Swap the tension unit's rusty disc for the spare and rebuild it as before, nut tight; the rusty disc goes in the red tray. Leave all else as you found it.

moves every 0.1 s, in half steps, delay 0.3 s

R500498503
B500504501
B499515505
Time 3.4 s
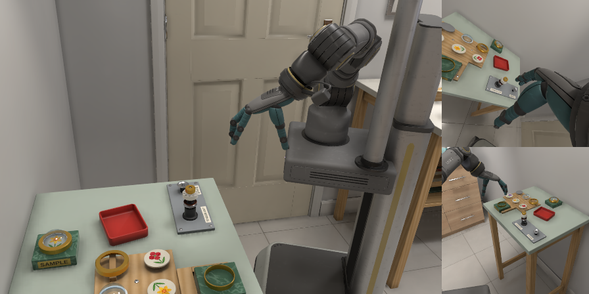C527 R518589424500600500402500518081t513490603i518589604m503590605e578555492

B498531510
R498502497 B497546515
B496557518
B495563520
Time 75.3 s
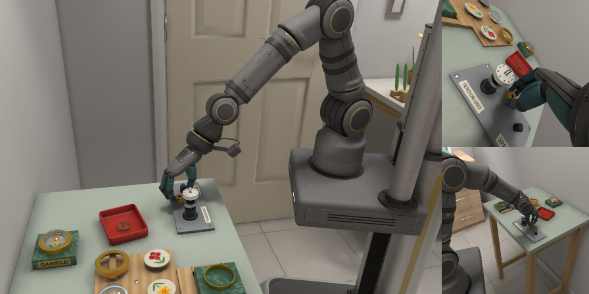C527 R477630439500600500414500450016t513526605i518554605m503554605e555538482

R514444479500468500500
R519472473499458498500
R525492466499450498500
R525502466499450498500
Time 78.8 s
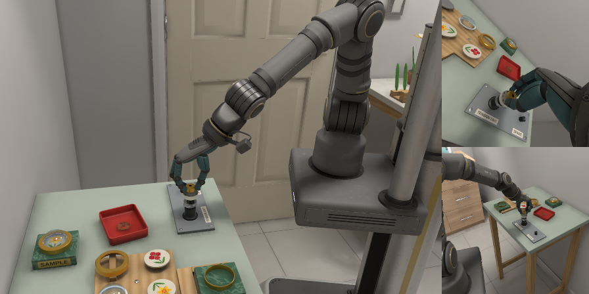C527 R484619430501600500400501494014t513526604i517553605m503553605e569536473

hold
Rt500506499i500496499m500498500
Rt500502500i500499500m500499500
R498500504t500499500i500501500m500501500
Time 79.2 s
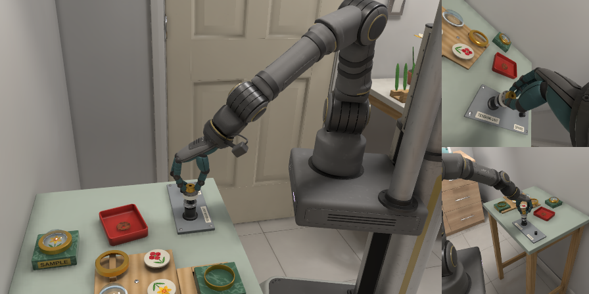C527 R484618430500600500400500502015t513525604i518553605m503553605e569537471

R498500504500494500500t500499500i500501500m500502500
R498502504499468498500t500498500i500502500m500502500
R500502503499436498500t500498500i500502500m500503500
R501502504499412498500t500494500i500506500m500506500
R498498504500406500500t500493500i500506500m500507500
R497496502498410501500i500505500
R497494502498410501500m500503500
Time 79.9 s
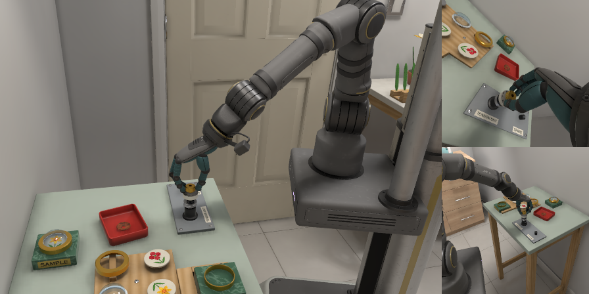C527 R484619430501600500401501489020t513523605i518556605m503555605e568536473

R498496501498404501500
R497496500498396501500i500501500
R498496497497386500500
R498496497496374501500
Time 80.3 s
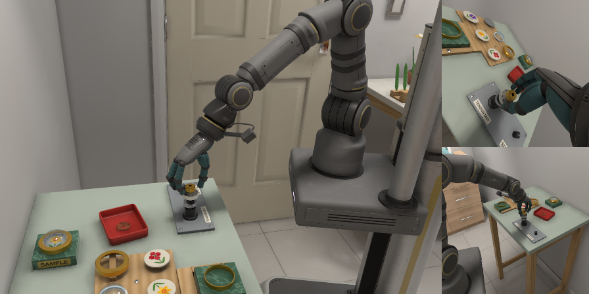C527 R484619430501600501418501443032t513517605i518562605m503562605e564535481

R499498498497366500500
R498498501497364500500
R511500494497392500500e432544479
R528500484499434498500
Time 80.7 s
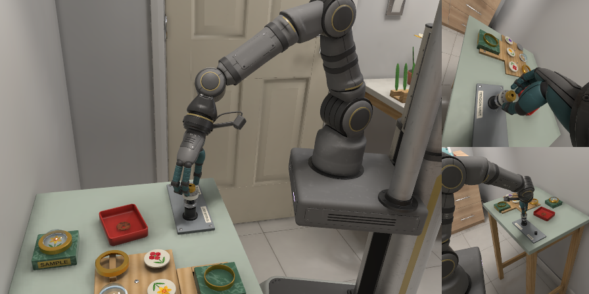C527 R484619430500600501465501406034t513516605i518563605m503562605e555538483

R538500471
R534498462
R514500459
R491500459
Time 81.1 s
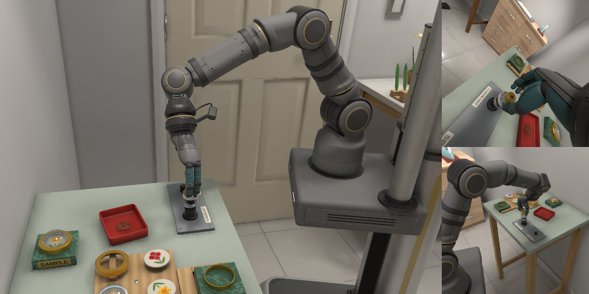C527 R485619429500600500527500404034t513516605i518563605m503562605e543544481

R474500472t497504499
R459500489
R458500511t493501499
R466500531t494498500
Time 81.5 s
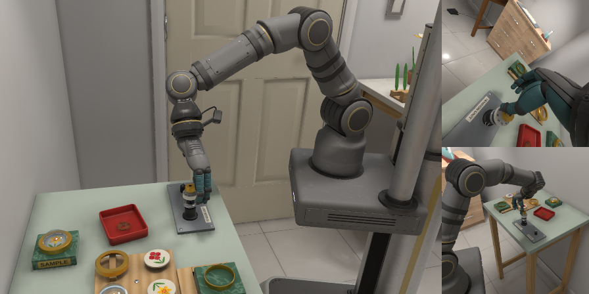C527 R489619423500600500530500405036t517514605i518563605m503562605e543545479

R486500541t496496501
R507500542t498495501
R527500529t500496501
R538500514t502497500
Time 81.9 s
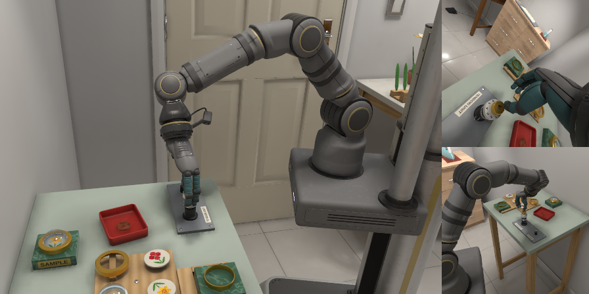C527 R483619422500600500530500405029t511521603i518563605m503562605e540548478

R538500494t504499500
R531498474t505501500
R512498463t505504500
R493498460t503506500
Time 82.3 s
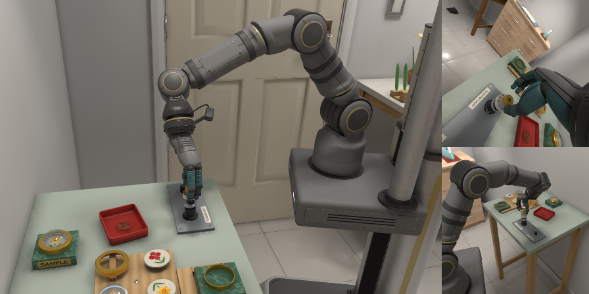C527 R485619427500600500530500405037t508513604i518563605m503562605e542545480

R474500469t500508500
R461500485t496507500
R458500507t493505500
R466500528t492501500
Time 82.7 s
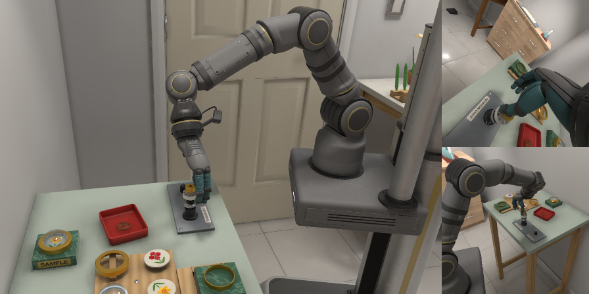C527 R489619423500600500530500405038t517512605i518563605m503562605e543545479

R486500541t494497500
R505500544t496493500
R524500532t499492500
R536500515t503493501
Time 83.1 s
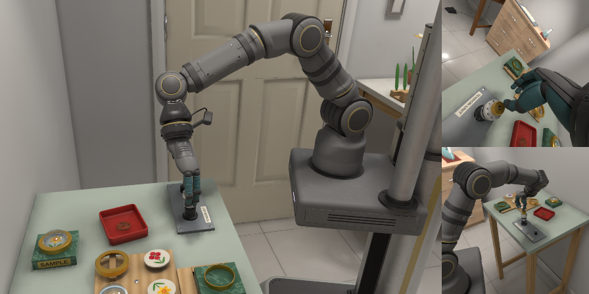C527 R483619422500600500530500405026t513523604i518563605m503562605e540548478

R540498493t505496501
R532498473t507499501
R514498462t506503500
R493500460t504506500
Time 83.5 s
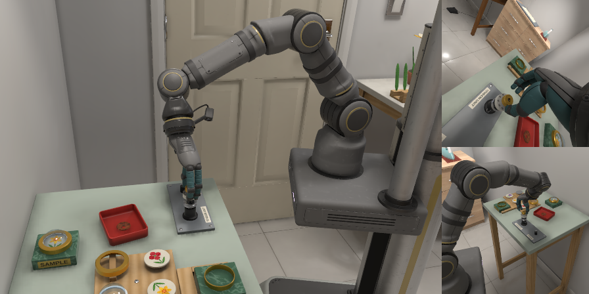C527 R485619427500600500530500405036t506514604i518563605m503562605e542545480

R474500472t500507499
R460500487t497507499
R458500507
R465500527t492500500
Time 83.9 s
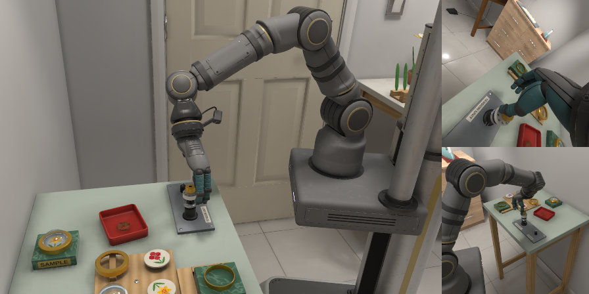C527 R489619423500600500530500405039t517511605i518563605m503562605e543545479

R485502539t493496501
R505502544t495493501
R511502542t498492502
R508500537t502493501
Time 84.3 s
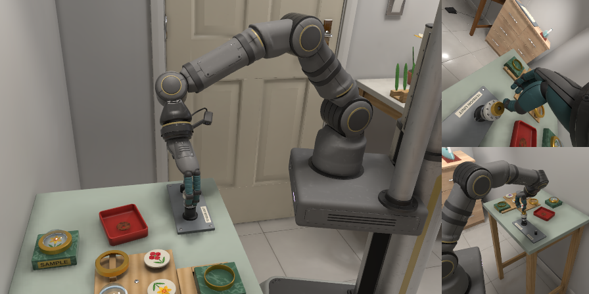C527 R483619422500600500530500405026t515523603i518563605m503562605e539548478

R501500527t504496501
R498498517t504499500
Rt503501500
hold
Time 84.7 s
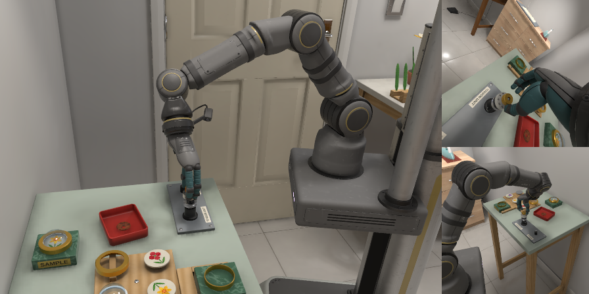C527 R484619428500600500530500405034t509516604i518563605m503562605e541546481

hold
R517498490
R532498476t500501500
R538498464
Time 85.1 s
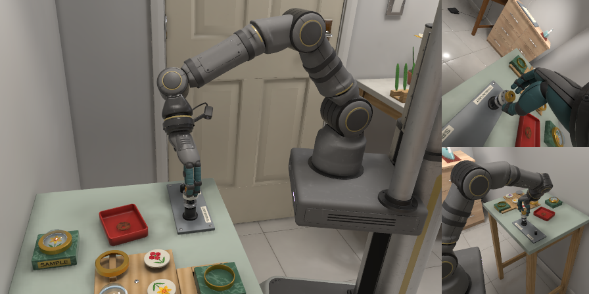C527 R484619430500600500530500405035t512515605i518563605m503562605e541546481

R527498459
R507498460
R487498462t499504499
R469500476t497505499
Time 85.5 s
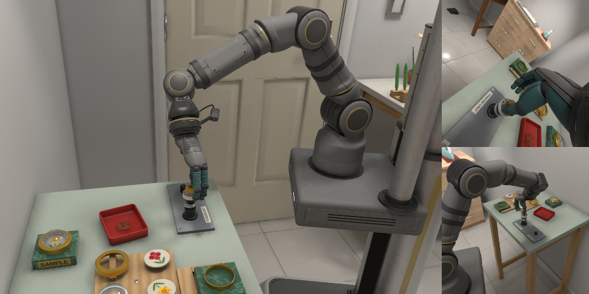C527 R488619426500600500530500405037t513513605i518563605m503562605e543544481

R458500494t494504499
R459500516t493501500e480518493
R471500535t495498500
R493500540t497496501
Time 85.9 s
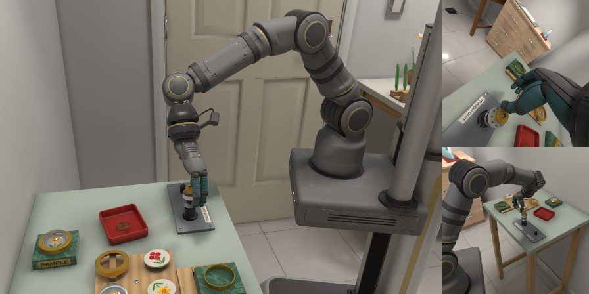C527 R487619421501600500530500405031t516519604i518563605m503562605e542546479

R515500539t499495501
R529498525t501495501
R539498508t504497500
R538498487t505499500
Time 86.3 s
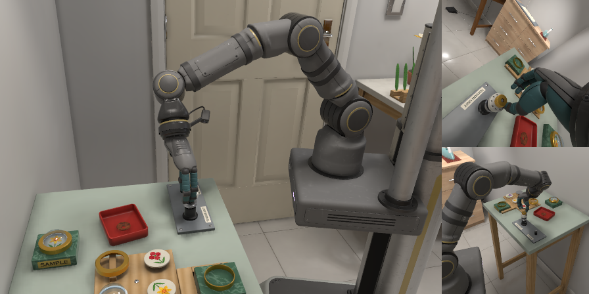C527 R483619425500600500530500405031t508519604i518563605m503562605e539548479

R527498469t506502500
R507498462t504505500
R490498460t502507500
R485500466t499507500
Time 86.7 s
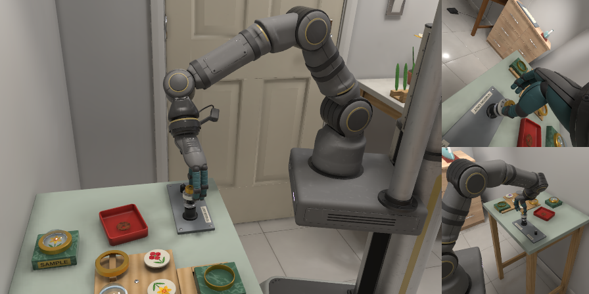C527 R488619426500600500530500405040t511510605i518563605m503562605e543544480

R493500475t495507499
R510500500t493505499
R524498525t497500500
R519498548
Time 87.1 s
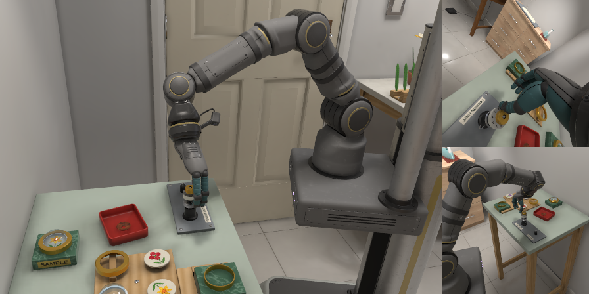C527 R488619420500600500530500405034t517516605i518563605m503562605e542545478

R499498558t500497500
R471500552
R452500539t500499500
R458502521
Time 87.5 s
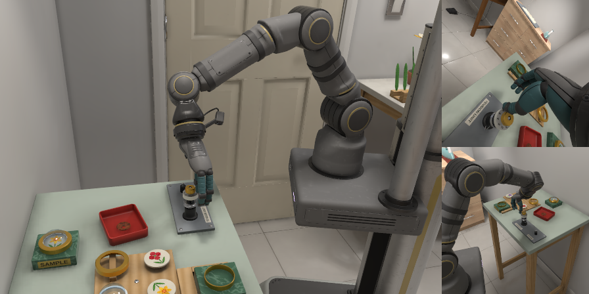C527 R490619424500600500530500405033t513517604i518563605m503562605e544544479

R474500512
hold
hold
hold
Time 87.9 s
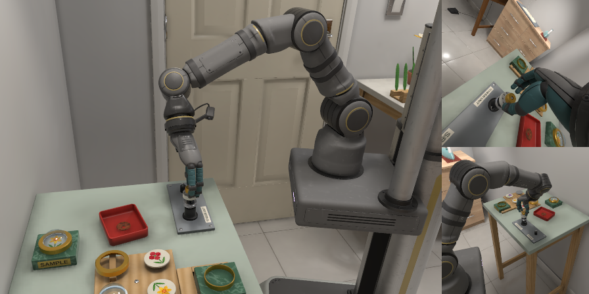C527 R484619430500600500530500405034t513516604i518563605m503562605e542545481

hold
R500500500t500505500i500495500m500496500
hold
Rt500505500i500495500m500496500
R500500503498502501500t500504500i500495500m500496500
Rt500504500i500495500m500496500
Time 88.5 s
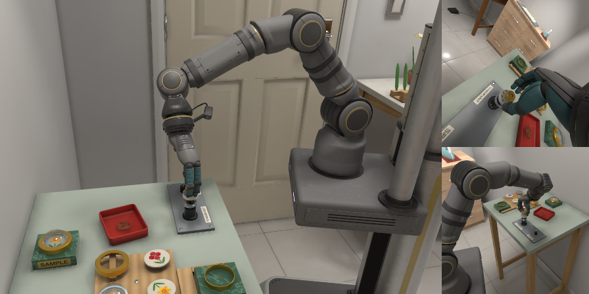C527 R484619430500600500530500405032t513517604i518562605m503561605e541546481

R500498503t500504500i500495500m500496500
Rt500504500i500499500m500496500
R500498500500504500500t500504500m500496500
R500500503500516500500t500499500m500495500
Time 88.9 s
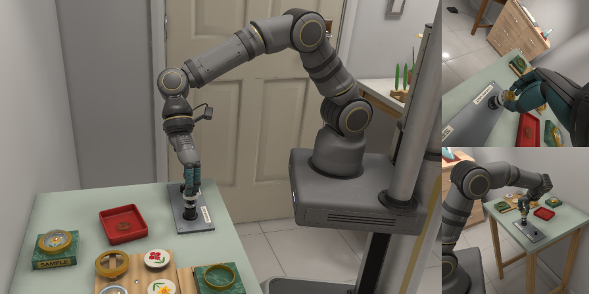C527 R484619430500600500529500404021t513522604i518555605m503556605e541545481

R501500502500534500500m500495500
R500500503500556500500t500505499i500496499m501500500
R500498503500576500500t501511497i499493498m501499498
R500498503500586500500t501516495i499490497m500497497
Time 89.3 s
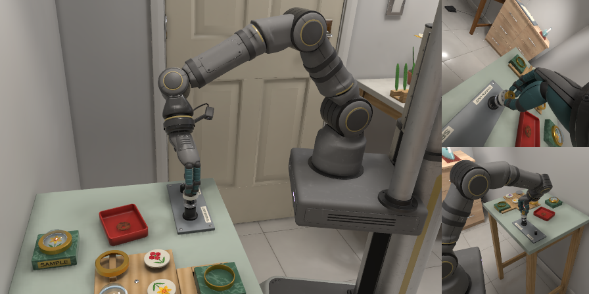C527 R484619430500600500527500404016t513524605i518555606m503552605e542545482

R501498502500592500500t502513496i499492497m500496498
R501498502500592500500
R500498503500592500500t504513496i500491497
R500498503500592500500t504515495i500490497m500496498
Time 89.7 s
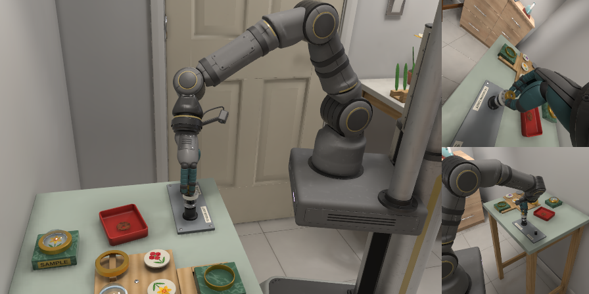C527 R484619430500600500492500400014t511526604i518553605m504551605e549540483

R500498503500588500500t505516495i499489497m500495498
R500498500498566501500t505517495i499488496
Rt505514496i499489497m500496499
Rt505512497i499491497
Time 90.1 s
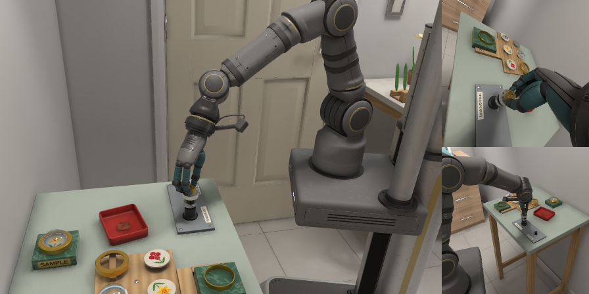C527 R484620430500600501444501417013t511527604i518553605m503551604e558536484

Rt506514496i499490497
Rt507517494i498489496
Rt507518494m501495498
R498498501500504500500t508526490i498484494m501493497
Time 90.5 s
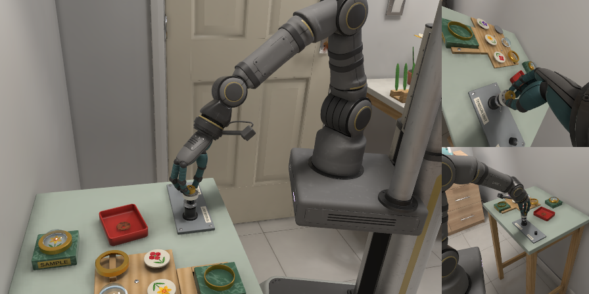C527 R484619430500600500423500436013t510526604i519553605m503551605e563535483

R498498501500510500500t508529487i499481492m501491496
R500500503500526500500t506530486i499480492m500490496
R500500503502546499500
R500500503502564499500
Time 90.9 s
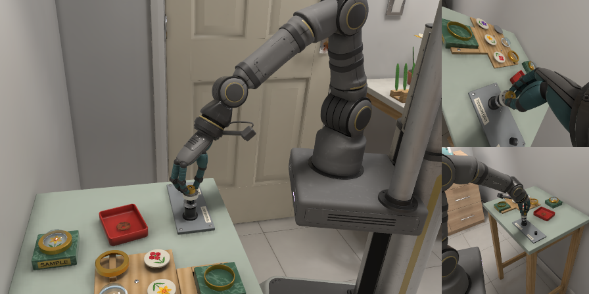C527 R484619430500600500423500437013t513526604i517553605m503551605e563535483

R497500502500576500500e529504455
R498498504498580501500t503529486i503478491m502491496
R498498504498578501500
R498498504500566503500
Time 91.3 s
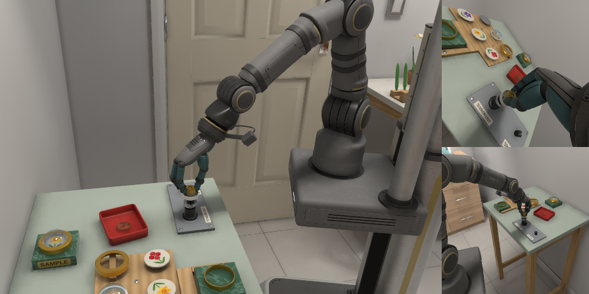C527 R484619430501600501410501457012t514527604i514553605m502550605e565535480

hold
hold
R498498501
hold
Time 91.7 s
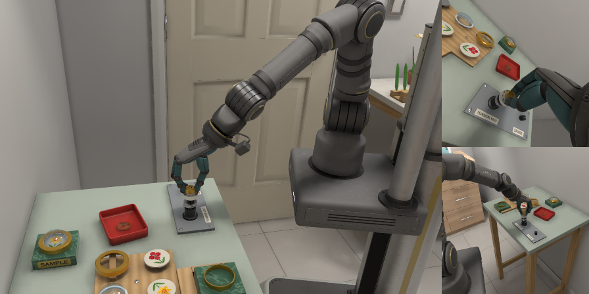C527 R484619430500600500400500496012t513527604i513553605m503550605e569536473

hold
R498498501500502500500t502516495i502488496m500496498
Rt501500500i500499500m500499500
Rt500499500i499501500m500501500
Rt500499500i499502500m500502500
Rt501499500i499502500m500502500
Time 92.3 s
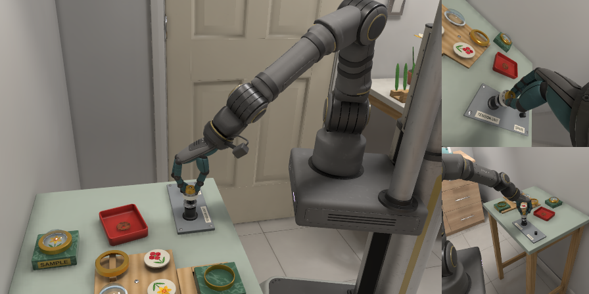C527 R484619430499600500400499501013t511526605i514553605m503550605e569537471

R500496503t501498500i499503500m500503500
R500474503t501492500i501508500m500508500
R501450504499498498500t501488500i501512500m501511500
R507428512499490498500t501485500i503516500m500517500
R514420525499480498500t501483500i502517500m500518500
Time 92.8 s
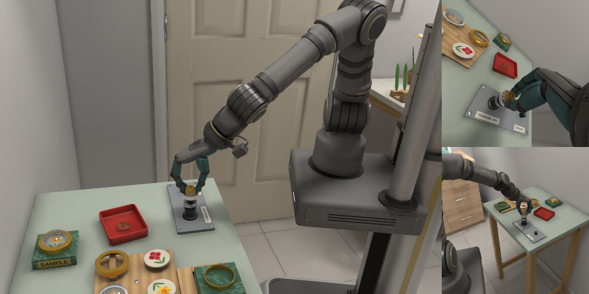C527 R484619430499600500400499501019t511523605i513556606m503553605e569537471

R523422540500468500500t500482500i503518500m500519500
R530428550500460500500t500482498i502513499m500518499
R531438551500460500500i502509498m501513499
R527450545500466500500
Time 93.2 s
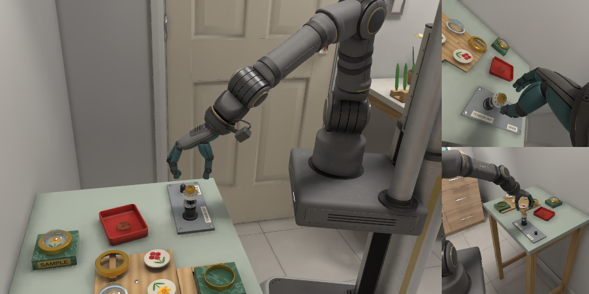C527 R485610431500600500400500497052t513508605i515573606m503571606e570535478

R517468530502478499500m500503500
hold
R502496506502496499500
hold
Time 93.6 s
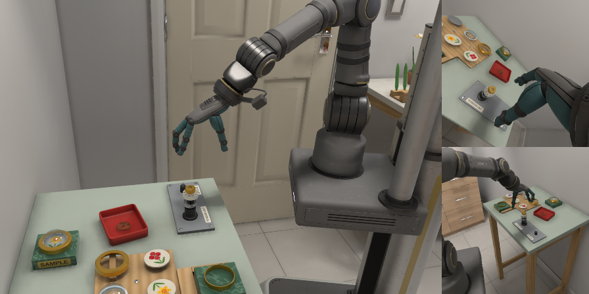C527 R490599439500600499403499476081t512491603i518585606m504589605e573532496

hold
hold
hold
hold
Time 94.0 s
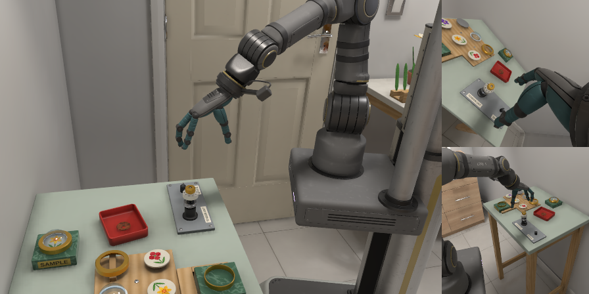C527 R491598440500600500404500471081t512490603i518585606m503590605e574533499

hold
hold
Ri500504499
hold
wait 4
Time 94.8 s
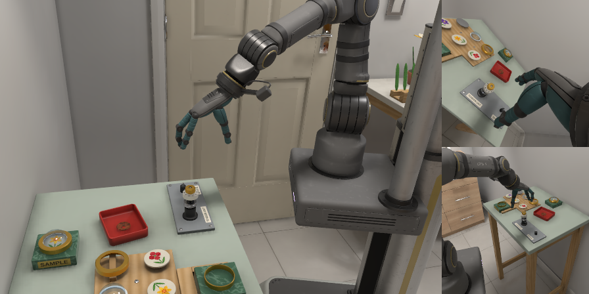C527 R491598440500600500404500471081t512490603i518588604m503590605e574533499

hold
hold
hold
hold
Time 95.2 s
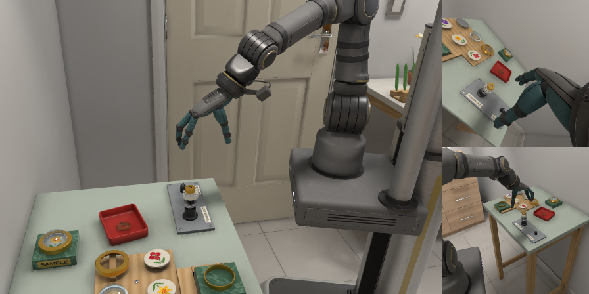C527 R491598440500600500404500471081t512490603i518589604m503590605e574533499

hold
hold
hold
hold
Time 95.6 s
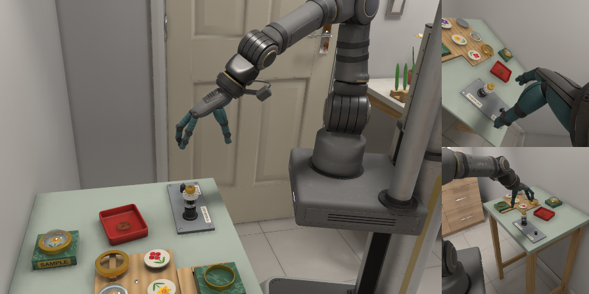C527 R491598440500600500404500471081t512490603i518589604m503590605e574533499

done
